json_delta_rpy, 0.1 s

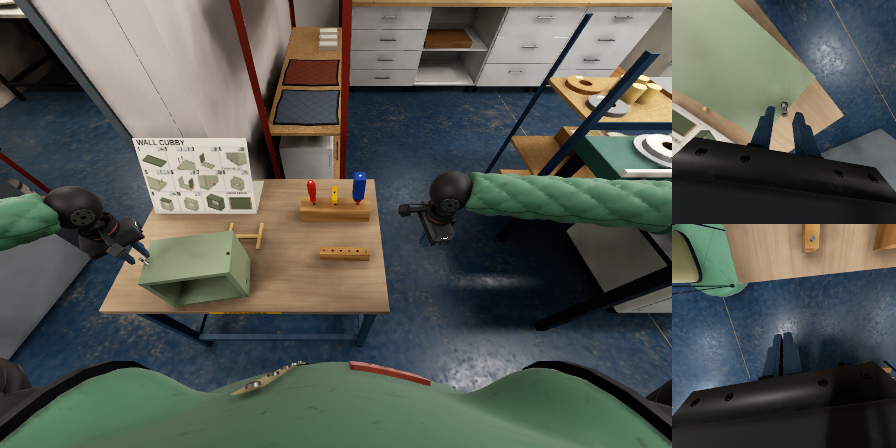R 511 -248 235, 0 0 -100, 99 13 0, 2. L 463 537 239, 0 0 -100, -56 83 0, 26. Base. Head 0 54. Camera 131 2 860, 58 0 -82, 0 -100 0

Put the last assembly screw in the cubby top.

{"right": {"position": {"x": 7.6, "y": 14.1, "z": -13.3}, "rotation": {"roll": 0.0, "pitch": 0.1, "yaw": -0.8}, "grip": 0.10}, "left": {"position": {"x": 0.1, "y": 0.1, "z": 6.7}}}
